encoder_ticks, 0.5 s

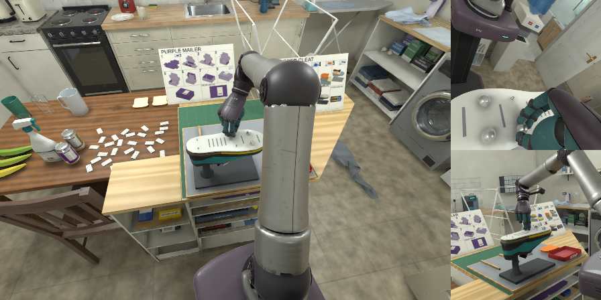R joints 19 41 6 68 18 100 -143, 523 -70 229, 1 0 -100, -62 79 -1, 9, tips 14 34 124, 24 58 125, 6 59 126, -10 43 56, -22 42 51. Torso joints 752. Base. Camera 17 129 754, 62 -20 -76, -31 -95 0
2267,2515,2122,2821,2257,3187,421,9,14,34,124,24,58,125,6,59,126,-10,43,56,-22,42,51,752,0,0,2048

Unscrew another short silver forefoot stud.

2248,2541,2143,2779,2175,3251,312,0,14,46,121,23,52,124,6,53,123,-10,43,56,-21,41,52,752,0,0,2048
